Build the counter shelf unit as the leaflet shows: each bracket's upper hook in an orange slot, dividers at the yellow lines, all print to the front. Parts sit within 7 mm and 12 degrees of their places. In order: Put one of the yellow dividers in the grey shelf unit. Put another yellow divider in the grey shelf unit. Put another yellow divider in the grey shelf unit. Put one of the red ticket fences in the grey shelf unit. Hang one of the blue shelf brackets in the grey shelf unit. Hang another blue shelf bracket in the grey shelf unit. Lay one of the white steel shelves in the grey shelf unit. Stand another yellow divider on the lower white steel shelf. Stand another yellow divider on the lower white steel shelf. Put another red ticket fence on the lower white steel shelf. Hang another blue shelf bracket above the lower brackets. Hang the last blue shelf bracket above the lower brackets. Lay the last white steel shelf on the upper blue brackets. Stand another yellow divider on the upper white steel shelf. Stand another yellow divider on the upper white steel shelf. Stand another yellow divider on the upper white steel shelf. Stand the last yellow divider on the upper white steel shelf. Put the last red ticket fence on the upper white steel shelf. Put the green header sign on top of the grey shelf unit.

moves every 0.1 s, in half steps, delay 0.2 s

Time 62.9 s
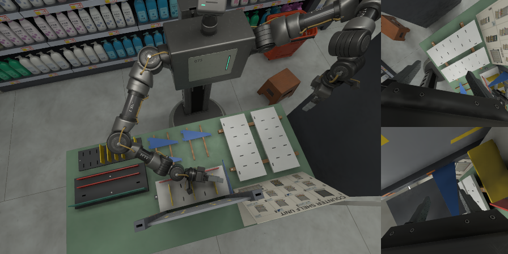C570 R531742272597516482489596525070e414700309 L629687351500600500448500415110e657612407

R429454516517520526500
R429456516519520528500
R429456516519522528500
R431460515517522526500
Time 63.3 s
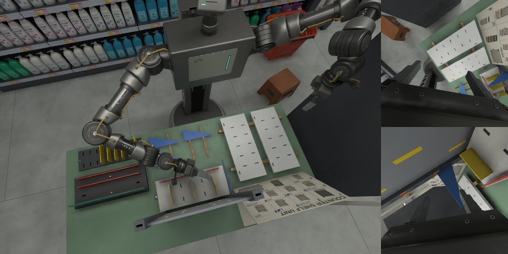C570 R516733275588537471476589540070e399683314 L629688351500600500448500415110e657612407

R433462515517520526500
R435466515519520528500
R437470517519520528500e487426513
R437474517519522528500
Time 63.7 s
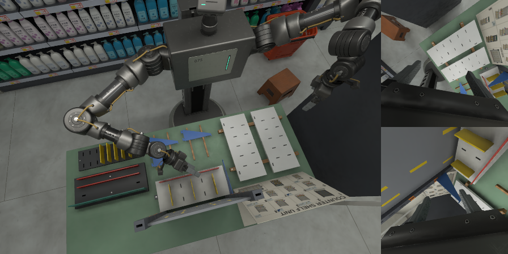C570 R502725279575556464467577554070e391670320 L629687351500600500448500415110e657612407

R439480517519522528500
R441488516519522530510
R447500516519520530500
R454512517517520530500
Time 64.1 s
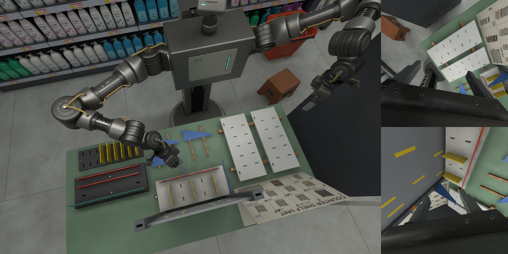C570 R489720282556574462464563569070e391657322 L629687351500600500448500415110e657612407

R458526517517522530500
R462538518517522528500
R466552520517522528500
R468560521517522530500e564482457
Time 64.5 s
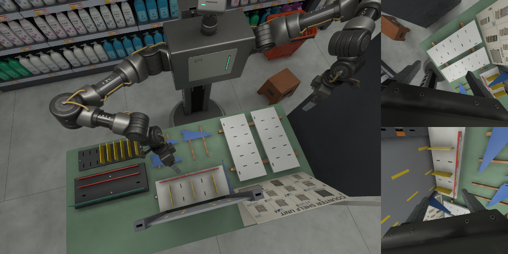C570 R480725286534587465464546581080e397649318 L629687351500600500448500415110e657612407

R468562522517520530500e570484458
R468562523517522528500
R467564526515522529500
R465562528515522529500
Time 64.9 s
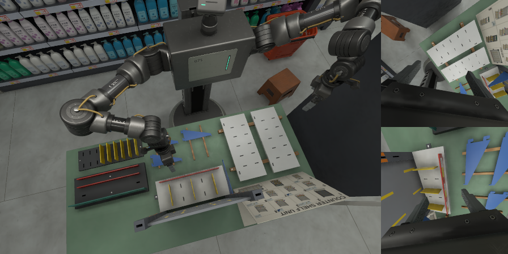C570 R473738291510596473470528591080e410647309 L629688351500600500448500415110e656613407

R463564528515522531500
R463566528515522529500
R465568528515522529500
R465574528515520527500
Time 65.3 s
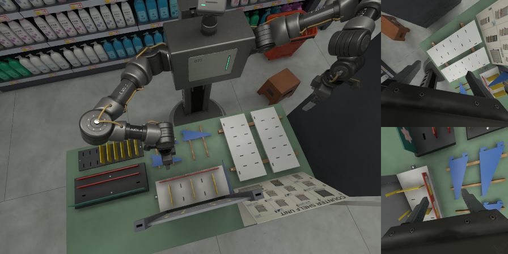C570 R465751296487598484481513597080e424652302 L629687351500600500448500415110e656612407

R467580526513518525500e554556476
R472576519510514519500
R485560512505508512500
R493538507503504506500
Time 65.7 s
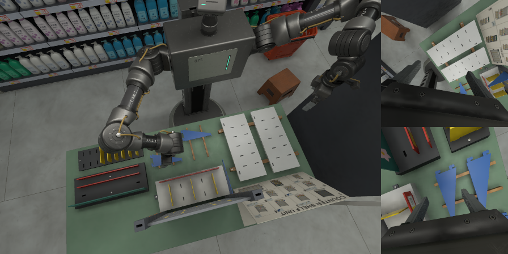C570 R458767301468595496493501600080e434664297 L629687351500600500448500415110e657612407

R498516502
hold
hold
hold
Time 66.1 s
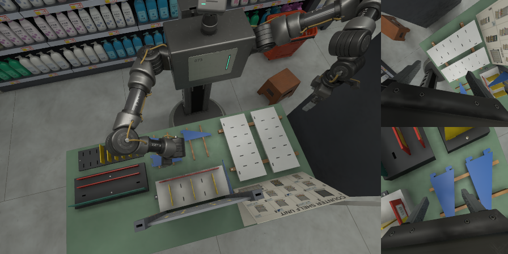C570 R458772302466594498494500600080e436668297 L629687351500600500448500415110e657612407

R500514500
R500530500
R500540502
R502540500
R500534500
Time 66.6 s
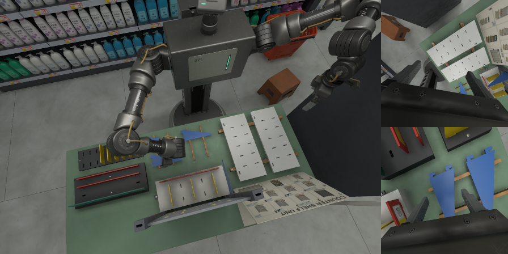C570 R458776302466594498494500600080e437673296 L629687351500600500448500415110e657612407

R500528502
R500516500
hold
hold
